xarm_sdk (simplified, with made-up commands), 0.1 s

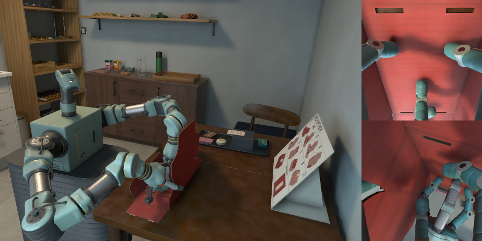R 553 -117 47, 48 66 -58, -80 59 1, 62, tips 0 -43 146, 32 19 146, -32 19 145. L 521 -6 14, 0 0 -100, 92 40 0, 65, tips 0 40 143, 35 -20 143, -35 -20 143. Base. Camera 793 -962 620, -24 91 -34, 96 27 4
right.set_servo_cartesian([552.7, -116.7, 47.0, 179.3, 54.2, -127.0])
right.set_gripper_position(373)
right.move_thumb(0.0, -42.7, 146.1)
right.move_index(32.4, 18.9, 145.7)
right.move_middle(-32.3, 18.7, 145.4)
left.set_servo_cartesian([521.0, -5.7, 14.2, -179.8, 0.1, 113.6])
left.set_gripper_position(387)
left.move_thumb(0.0, 39.8, 143.1)
left.move_index(35.3, -20.2, 143.1)
left.move_middle(-35.1, -20.4, 143.3)
base.move(0.0, 0.0, 0.0)

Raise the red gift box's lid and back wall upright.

right.set_servo_cartesian([553.4, -117.6, 32.6, 179.5, 53.9, -127.0])
right.set_gripper_position(443)
right.move_thumb(0.0, -46.7, 147.1)
right.move_index(38.6, 22.6, 146.3)
right.move_middle(-38.3, 22.3, 146.1)
left.set_servo_cartesian([520.8, -5.6, 1.3, -180.2, -0.3, 113.6])
left.set_gripper_position(425)
left.move_thumb(0.0, 40.1, 143.4)
left.move_index(37.4, -25.0, 145.6)
left.move_middle(-39.2, -22.3, 145.8)
base.move(0.0, -0.1, 0.0)
